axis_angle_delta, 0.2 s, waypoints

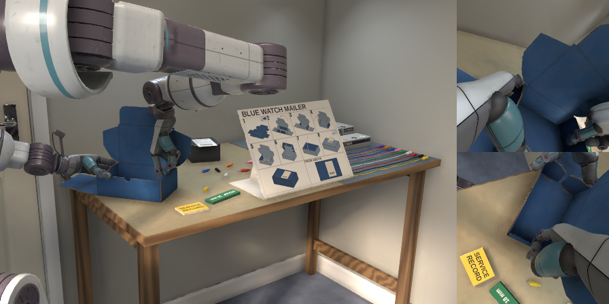R 655 -239 95, -8 -70 -71, 24 68 -69, 0, tips 44 95 117, 40 139 149, 7 50 80. L 674 -17 55, -2 -95 -30, -98 -5 21, 119, tips 23 34 140, 30 -149 140, 6 -149 142. Base. Camera -805 -580 557, 96 13 -26, 14 -99 1

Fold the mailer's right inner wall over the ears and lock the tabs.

right position: 0.3 -1.1 -0.4; rotation: 0.45 -0.64 -0.63 0.8; thumb: 0.1 0.1 0.1; index: -0.5 -1.8 0.5; middle: 0.0 0.0 0.0
left position: 0.1 -0.1 -1.1; rotation: -0.46 -0.87 -0.19 3.9; thumb: -2.1 -0.4 -0.1; index: 0.0 0.0 0.0; middle: 0.0 0.0 0.0
base: 0.0 0.0 0.0
